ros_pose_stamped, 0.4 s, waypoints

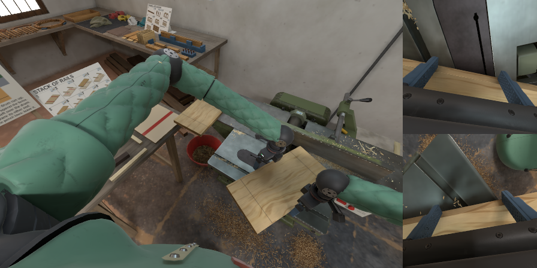R 465 -323 870, -2 -1 -100, -69 72 1, 110. L 633 -166 871, 1 2 -100, 69 -72 0, 110. Base. Head 16 49. Camera 140 15 1580, 63 18 -76, 27 -96 -1
right_pose: {position: {x: 0.4645, y: -0.3225, z: 0.8700}, orientation: {x: 0.373, y: -0.928, z: 0.001, w: 0.013}}
right_gripper: {position: 0.1100}
left_pose: {position: {x: 0.6327, y: -0.1656, z: 0.8714}, orientation: {x: -0.928, y: -0.373, z: -0.010, w: 0.006}}
left_gripper: {position: 0.1100}
base: {forward: 0.0000, left: 0.0000, turn_left: 0.000}
head: {pan: 0.278, tilt: 0.851}

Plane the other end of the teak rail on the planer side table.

right_pose: {position: {x: 0.4886, y: -0.4218, z: 0.8692}, orientation: {x: 0.536, y: -0.844, z: -0.001, w: -0.002}}
right_gripper: {position: 0.1097}
left_pose: {position: {x: 0.5776, y: -0.2329, z: 0.8697}, orientation: {x: -0.845, y: -0.535, z: -0.001, w: 0.000}}
base: {forward: -0.0001, left: -0.0001, turn_left: 0.000}
head: {pan: 0.275, tilt: 0.849}
